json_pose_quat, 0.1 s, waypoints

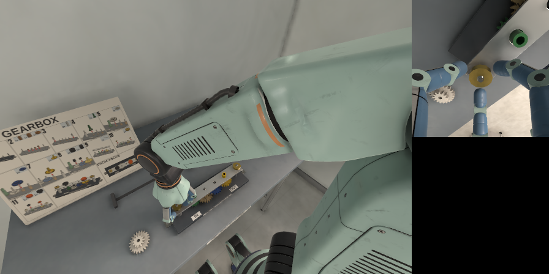R 261 112 85, 0 1 -100, -98 -18 -1, 38, tips 0 -27 147, 24 13 147, -23 13 146. Base. Camera 46 161 569, 58 -43 -69, -60 -80 0
{"arm": {"position": [0.261, 0.112, 0.085], "rotation": [0.005, -0.768, 0.641, 0.002], "gripper": 0.038, "thumb": [0.000, -0.027, 0.147], "index": [0.024, 0.013, 0.147], "middle": [-0.023, 0.013, 0.146]}, "base": [0.000, 0.000, 0.000]}

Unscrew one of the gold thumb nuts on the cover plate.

{"arm": {"position": [0.262, 0.112, 0.085], "rotation": [0.004, -0.522, 0.853, 0.003]}}
